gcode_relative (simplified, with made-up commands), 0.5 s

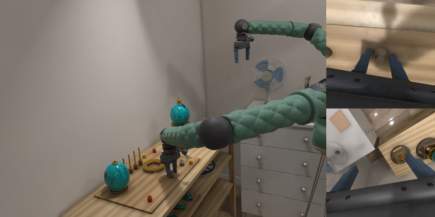R 727 -142 1329, 0 0 -100, 0 100 0, 110. L 665 601 859, 0 -1 -100, -16 99 -1, 42. Base. Camera -373 1497 1644, 73 -62 -30, -67 -74 -9

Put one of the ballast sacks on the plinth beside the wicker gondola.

T1 G91 G1 X-0.3 Y-0.1 Z0.1
T2 G91 G1 X-0.5 Y-0.1 Z-7.5
